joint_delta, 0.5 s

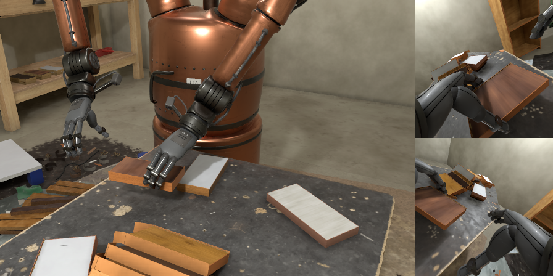R joints 7 75 4 92 -29 -26 10, 557 -5 97, 1 39 -92, 97 22 11, 81, tips 13 -24 96, 17 102 96, 3 103 97, -10 103 94. L joints 34 75 17 96 -17 -33 -13, 557 170 65, 19 -38 -91, -98 -14 -15, 79, tips 14 15 101, 18 -76 106, 4 -75 106, -10 -75 103. Torso joints 12. Camera 1155 608 490, -80 -42 -42, -46 89 0

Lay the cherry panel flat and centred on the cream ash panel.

R608418522590397500508500t500499499i500500500m500500500r500500500 L517466486583648354514485t497466503i499531495m500522496r501508500
